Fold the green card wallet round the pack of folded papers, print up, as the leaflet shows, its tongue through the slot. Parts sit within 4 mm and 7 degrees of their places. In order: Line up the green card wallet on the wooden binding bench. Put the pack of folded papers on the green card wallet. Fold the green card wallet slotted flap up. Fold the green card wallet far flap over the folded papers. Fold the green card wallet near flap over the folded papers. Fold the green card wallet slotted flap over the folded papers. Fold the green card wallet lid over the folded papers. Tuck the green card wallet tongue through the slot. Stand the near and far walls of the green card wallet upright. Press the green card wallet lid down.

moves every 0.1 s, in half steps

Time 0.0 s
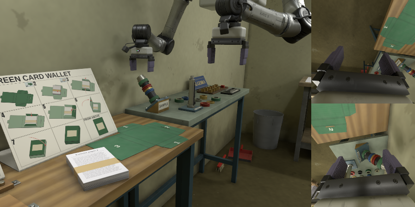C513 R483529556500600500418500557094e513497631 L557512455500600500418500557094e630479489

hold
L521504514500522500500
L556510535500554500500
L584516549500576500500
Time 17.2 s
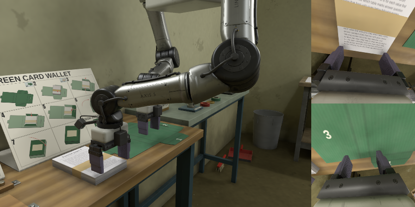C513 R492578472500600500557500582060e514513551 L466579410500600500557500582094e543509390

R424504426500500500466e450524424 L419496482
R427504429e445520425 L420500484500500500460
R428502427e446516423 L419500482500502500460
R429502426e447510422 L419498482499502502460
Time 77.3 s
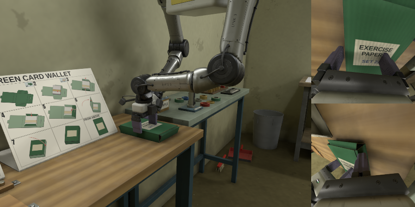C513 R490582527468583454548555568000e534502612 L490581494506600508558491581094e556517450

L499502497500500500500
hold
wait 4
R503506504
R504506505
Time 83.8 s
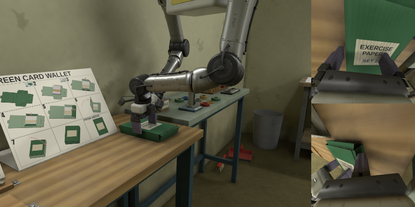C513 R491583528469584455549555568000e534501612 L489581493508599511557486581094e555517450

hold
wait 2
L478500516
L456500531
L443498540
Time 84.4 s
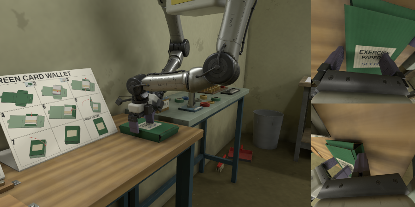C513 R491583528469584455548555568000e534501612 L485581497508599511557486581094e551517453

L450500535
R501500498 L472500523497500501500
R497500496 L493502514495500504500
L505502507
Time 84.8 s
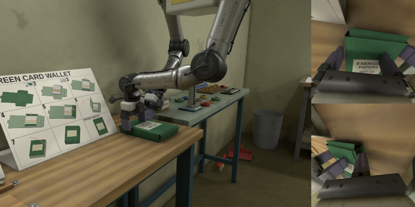C513 R490583528469584455548555568000e534502612 L478581502507599510557488581094e544515458

R500500496 L507502504
hold
L503500504
hold
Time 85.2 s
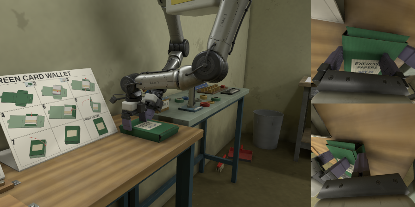C513 R490583527469584455549554568000e534502612 L479581503506599509557489581094e545516459

hold
hold
hold
hold
R498500499
R497500496 L503500504
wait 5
R500500500 L500500500
R503498504 L497496496
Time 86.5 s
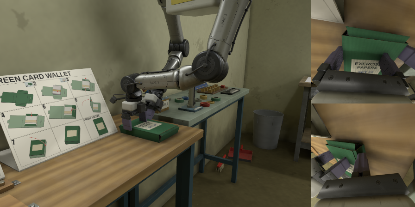C513 R490583527469584456549554568000e534502612 L479581503506599509557489581094e545516459

R503486506 L497478494
R505476507 L500462491
R503482504 L530470477497500501500
R497492501503500499540 L561486462495500502500
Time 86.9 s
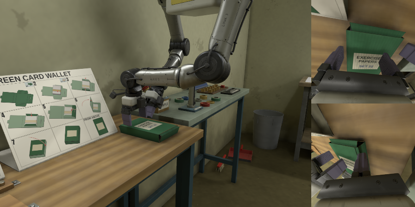C513 R491579529469584455548555568000e535500614 L480575500506599509558490581094e548516455

R483492498514500491540 L580496452495500502500
R463482496525500484540 L580496452495500504500
R449480493528500481540e426528486 L578498455495500504500
R451484490529500479538 L582502457494500503500
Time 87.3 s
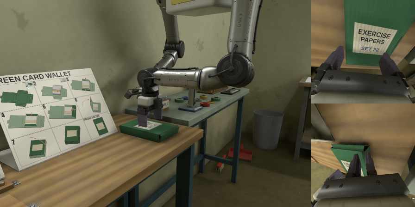C513 R484576528477592468553540575021e525504613 L497574490503600505558494581094e564517445

R452492488530500477500 L583506463495500502500
R451500485532500478500 L583510467495500502500
R452506484532500478500 L584512470495500504500
R452506484529500479500 L580512472495500504500
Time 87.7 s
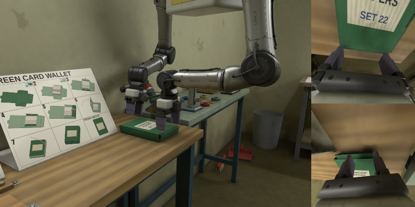C513 R474576525492599490557513581050e512511602 L515576483500600501558499582094e581515437

R451506481521500486500 L555508482
R449504480511500492500e450514458 L522504493
R465504488505500496500 L503502499
R482502495
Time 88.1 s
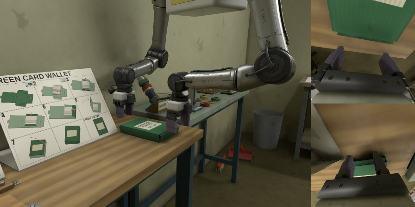C513 R465577522500600500558500582050e502514593 L522577480499600500558500582094e587513434

hold
L502500501
hold
hold
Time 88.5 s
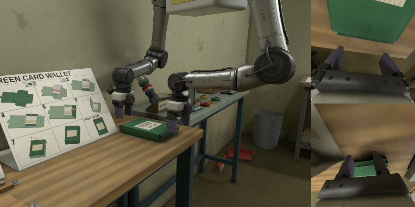C513 R464577521500600500558500582050e502515592 L522577480500600500558500582094e587513434

hold
R499514497502498501500 L499512502498498499500
R497528494 L499526502
R499534493500498500500 L496532503500498500500
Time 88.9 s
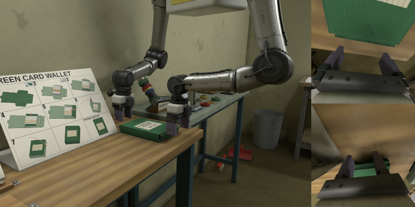C513 R464581521500600500557500582050e501515591 L522581481500600499557501582094e587514435

R504530493 L494530503
R513518493 L485518510
R517506489 L478506516
R520500488 L476500515
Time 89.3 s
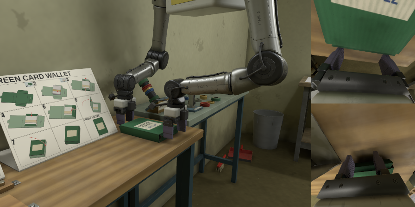C513 R467584519500600500557500582050e503516589 L518584483500600500557500582094e584515438

R517500489 L483500511
R516502491 L486500509
R510502494 L490500506
R506500497 L491500504
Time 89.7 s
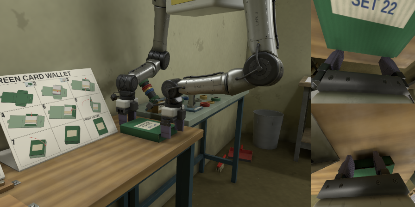C513 R469584517499600500557500582050e504516588 L517584484500600499557500582094e581516440

hold
hold
R500500500 L498500499
R492496507500500500540 L506494494
R485472515500500500540 L513472484
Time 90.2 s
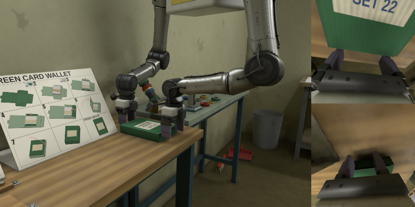C513 R468583518499600500557500582050e504516588 L517583484500600500557500582094e582515439

R484446521500500500540 L518448478
R494434520500500500540e491488534 L509434480
R501430519500500500533 L499430481
R507428517 L491428482e494492472
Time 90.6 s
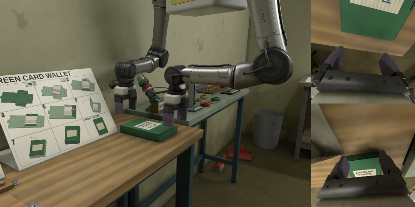C513 R467569523499600500557500582083e503514595 L519569479500600500557500582094e585513434

R508432515 L492432485
R504458509 L495456488
hold
R499500502
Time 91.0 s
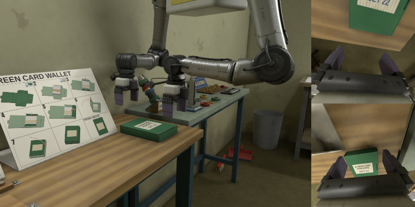C513 R468562524499600500557500582094e503513598 L518561477500600500557500582094e585512430

R500500500
hold
hold
hold
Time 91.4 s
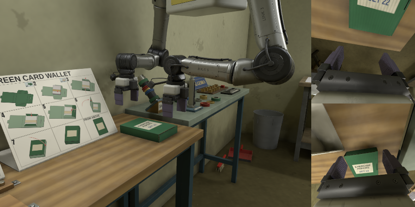C513 R468561524499600500557500582094e503513598 L518561477500600500557500582094e584512430

hold
hold
hold
hold
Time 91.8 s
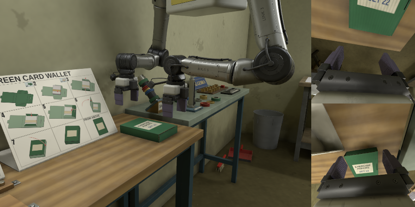C513 R468561524499600500557500582094e503513598 L518561477500600500557500582094e584512430

done
